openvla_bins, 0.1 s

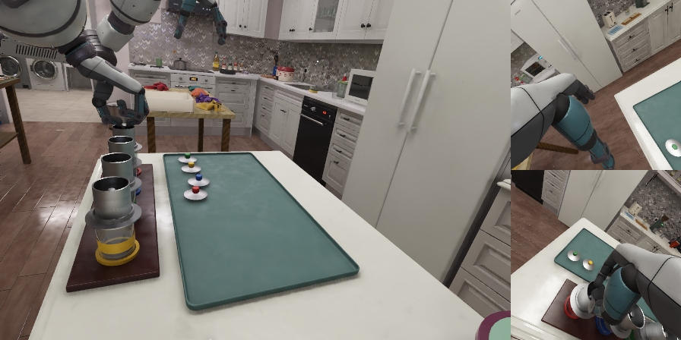R -334 -112 704, -10 91 39, 93 -5 36, 0, tips 24 42 133, 27 69 136, 9 55 85. L -179 -437 893, -11 91 39, -92 6 -39, 119, tips 22 14 152, 30 -130 154, 6 -130 154. Camera 353, 11 -91 -39

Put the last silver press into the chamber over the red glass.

128 128 128 128 128 128 2 128 128 128 128 128 128 128 128 128 128 128 128 128 128 128 255 128 128 128 128 128 128 128 128 128
